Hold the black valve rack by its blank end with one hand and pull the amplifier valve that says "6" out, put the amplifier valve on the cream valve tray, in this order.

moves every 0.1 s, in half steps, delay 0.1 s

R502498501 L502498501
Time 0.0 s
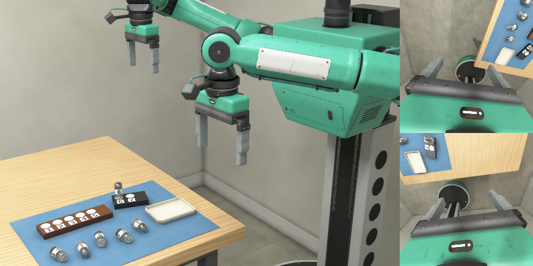C522 R459596621500600500438500578110e472556712 L512610492501600500438500579110e604568483

R498504494501502498500 L498502509499502502500
R494514483500508494500 L490508525
R484532463502516485500 L474522550496506507500
R471548443504524476500 L456534579493510512500
R463562429505530472500 L447544598492512517500
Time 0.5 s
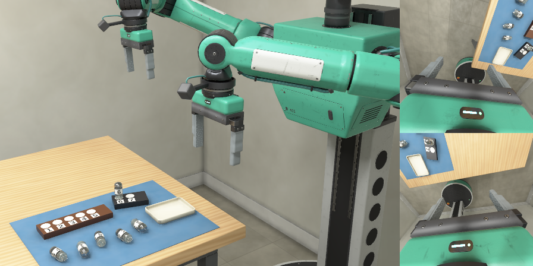C522 R456600616508600501445504583110e470556708 L508613500497600498441500581110e602569483

R462570423507534469485e469514405 L441548608492514517493
R464572423507536469500 L441550608492514517500
R465572422505536470473 L441550608492514517486e435516529
R467574422504534468500 L443552606492514518500e432518534
R469574421506534467486 L441552608492514518479e429522539
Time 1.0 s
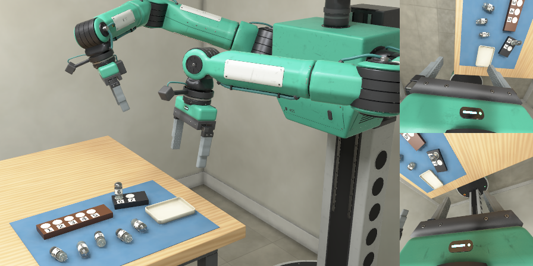C522 R446619596536593500475510596082e462561684 L492626527482598491451499587110e587573489

R471576421507536469500 L440558604492514518500e425524546
R473578420505536470486 L438560603492514518491e424530551
R478580423505536470500 L439564598492514517500
R487582425506536467496 L438568597492514517500
R497582433505532470500 L440570581492512517500
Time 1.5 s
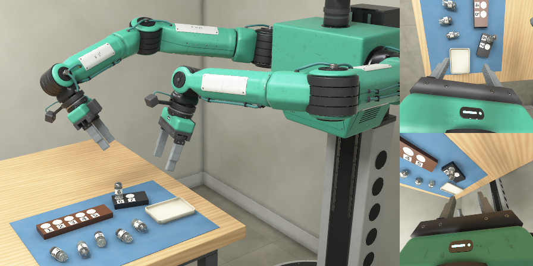C522 R438639576560579489508507599050e459578659 L476643554466593488463499593082e569579501

R508576442504530474500 L446570562492510517500
R514556459503524481500 L460560537495508514500
R519536479503516487500 L475542517496506509497
R516516492500508494500 L490522503497504505500
L498508499
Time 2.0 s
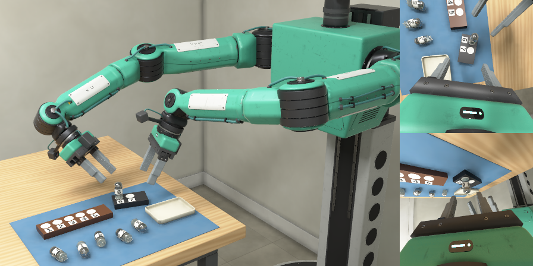C522 R439655565571567478529500596050e461596644 L464658566456588486470500596079e557588512

R504498501 L501500498
hold
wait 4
R506496500 L504496499
R506494500 L506496498
R506494500
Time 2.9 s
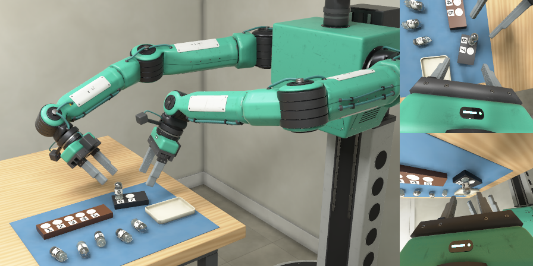C522 R440655565571567478530500596050e461596645 L464658566455588486471500596079e557589513

hold
hold
hold
R510512499 L494518500500500500496
R518528497500502500494 L485540498500500500493
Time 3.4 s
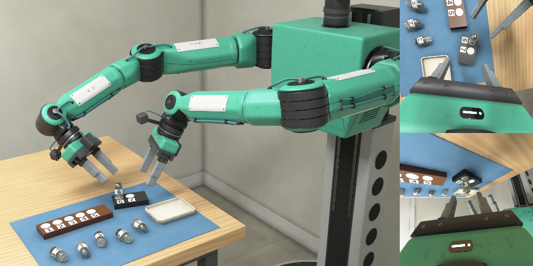C522 R440655564571567478530500595050e461596645 L464658566455588486471500596079e557589512

R522538496 L481558497
R522536496500500500496 L480560495
R520526497e505512488 L487546497501500502500
R515516496500500500500 L495528497
R510504497 L500512500
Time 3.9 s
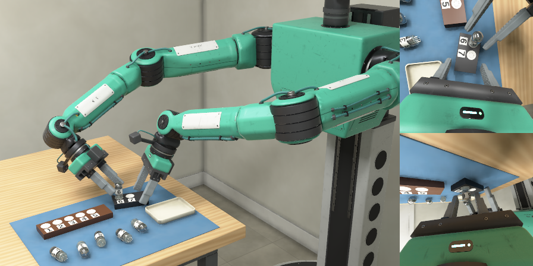C522 R444664563571567478530500595040e461599646 L459672565455588486471500596072e554597516

hold
hold
L504496499500500500466
hold
hold
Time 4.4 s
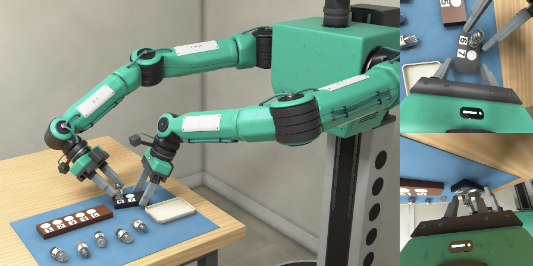C522 R445665563571567477530500595040e461599646 L459673565455588486471500596072e554598516

L502498499
hold
hold
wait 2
R502498501500500500460
hold
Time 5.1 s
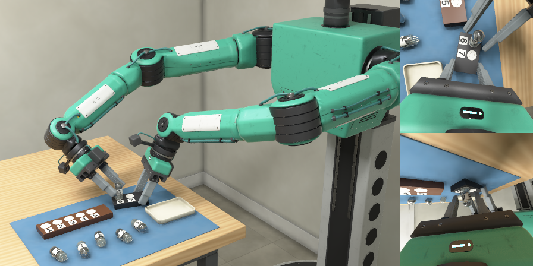C522 R445665563571567477530500595040e461599646 L459673565455588486471500596054e554598516

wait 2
R504496499
R504494499
R504490499
R504488501
R504486501
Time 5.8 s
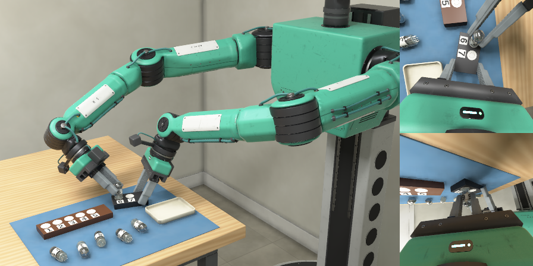C522 R445664563571567478530500595020e461599646 L459673565455588486471500596054e554598516

R504484501
R504480501
R504476501
R502474501
R502474501
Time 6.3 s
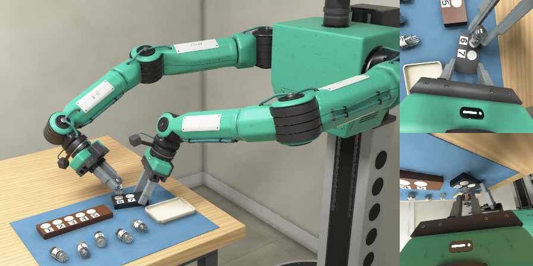C522 R445660563571567477530500595020e460597647 L459673565455588486471500596054e554598516

R502480499
R504488499
hold
hold
hold
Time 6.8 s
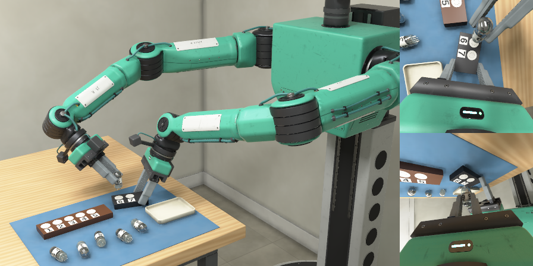C522 R445656563571567477530500595020e460595648 L459673565455588486471500596054e554598516

L502498501500500500518
hold
hold
hold
R506494500 L509486496
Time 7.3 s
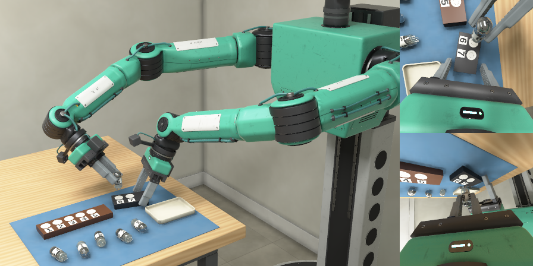C522 R445657563571567477530500595020e460595648 L459673565455588486471500596072e554598517

R508490500 L520464491
R517484495498496507500 L538442472
R529482491493486520500 L560430445
R538482486486478535500 L578432424
R542486485484472543500e498450517 L587440412
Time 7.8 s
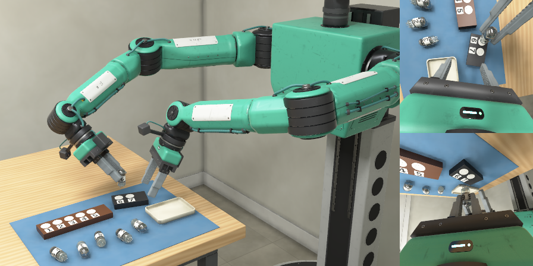C522 R448654562566572479524506597020e460592650 L468661557455588486471500596072e560591508

R542492485483472546500e499450513 L586452408
R542494485483470546500e503450510 L584458402
R540498488483470546500e504454507 L584464402
R540498486483470546500 L586466399
R542500485483470546500 L583472404
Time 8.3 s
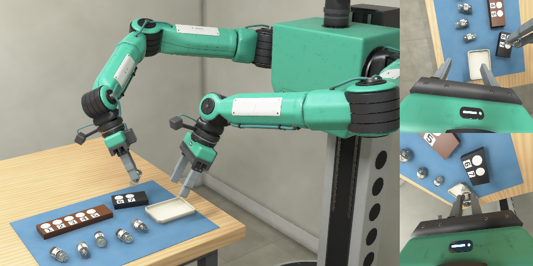C522 R458653558537591481491524597020e459578655 L489650533455588486471500596072e585583488

R542502485482470544500 L573476413
R542504485482470544500 L557482432
R540506488483470546500 L538488455
R538508488483470546500 L521494478
R538512488483470546500 L508496492
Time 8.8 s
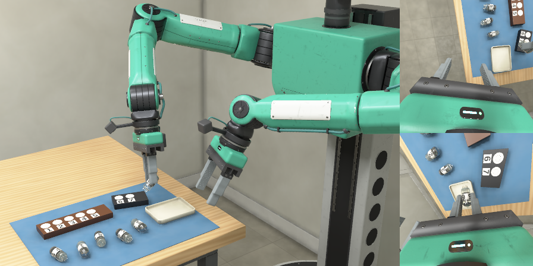C522 R469655553504596472455527585020e461567655 L504645515455588487471500596072e609581479

R538514488482470544500e509486477
R536516489482470544500e505502478
R532520490481470546500e502512477
R530524490481470546500
R527526491482472542500
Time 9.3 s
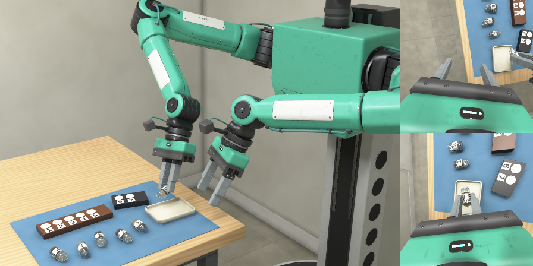C522 R478659550476586455425513565020e464563649 L504645514455588486471500596072e610581479

R521528493485476537500e485566491
R514524496488482526500e484568502
R504518501e491546504
R501508502e498520501
R500502500501500502500
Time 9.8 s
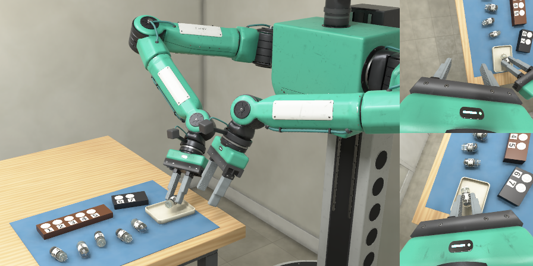C522 R481666548466575443415501552020e461575648 L504645514455588486471500596072e610581479

hold
R501498502
hold
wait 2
R499498502 L501500504
hold
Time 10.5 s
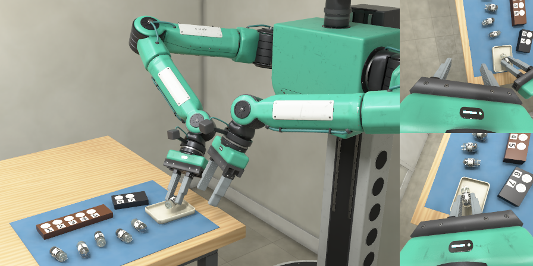C522 R481666548465574443415500552020e461576647 L504645514455588486471500596072e610581479

L499498504
R501500502
hold
hold
R501502502 L502498501
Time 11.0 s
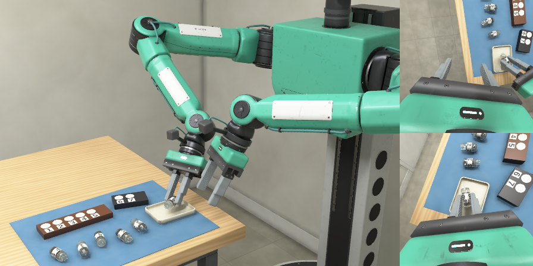C522 R481666548465574443415500552020e461576648 L504645515455588486471500596072e610581479

R502506501
R502510501
R502510501
R501510502
R501510502
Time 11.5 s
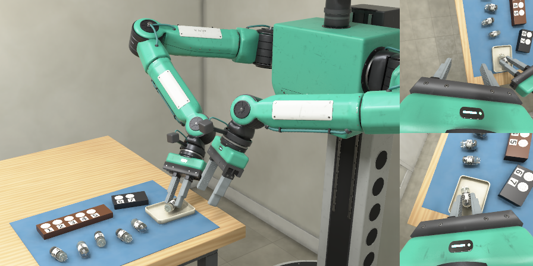C522 R481669548465575443415500552020e461578647 L504645515455588486471500596072e610581479

R501508502
R502506501
R502506501
R502506501
R501498502
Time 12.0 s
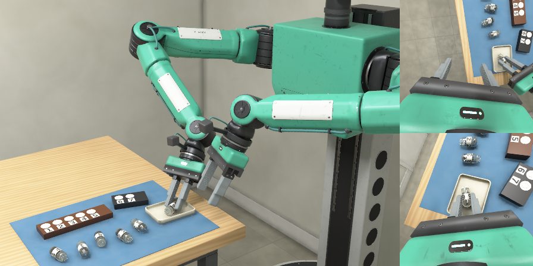C522 R481671548465574443415500552020e461580647 L504645515455588486471500596072e610581479

hold
hold
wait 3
R502498501500500500520
hold
hold
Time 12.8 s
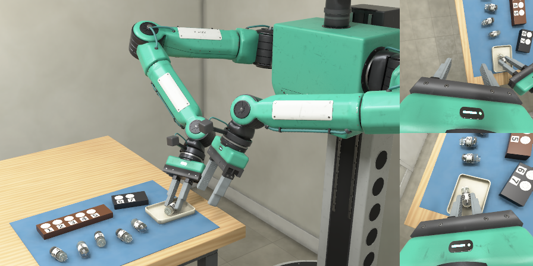C522 R481671548465575443415500552026e461580647 L504645515455588486471500596072e610581479

hold
R501494502
R501480504
R503460505
R507434511
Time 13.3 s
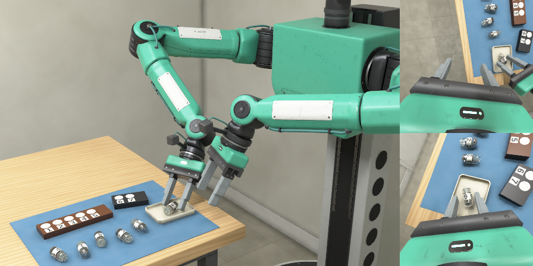C522 R481669549465575443415500552040e461579647 L504645515455588486471500596072e610581479

R508416516
R511412520
R511420520e510442524
R510442516e509454518
R507464511
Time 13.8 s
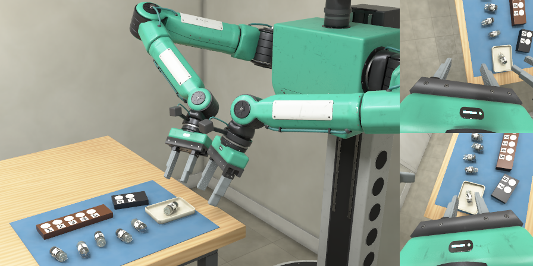C522 R483650552465574443415500552040e462565654 L504645515455588486471500596072e610581479

R504484507
hold
hold
hold
hold
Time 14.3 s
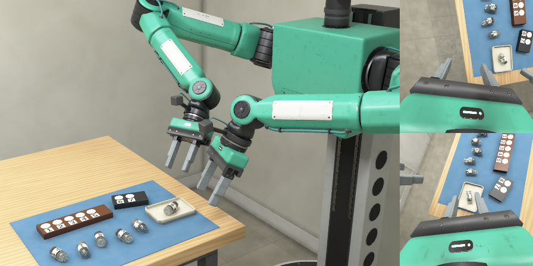C522 R484645554465575443415500552040e463561656 L504645515455588486471500596072e610581479

hold
hold
hold
hold
hold
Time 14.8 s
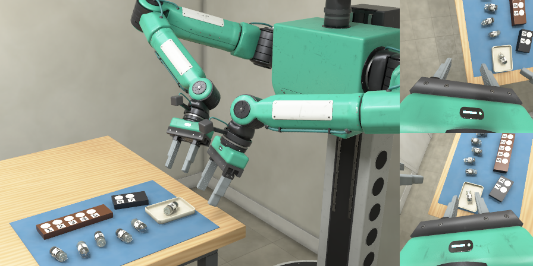C522 R484645554465575443415500552040e463561656 L504645515455588486471500596072e610581479

done
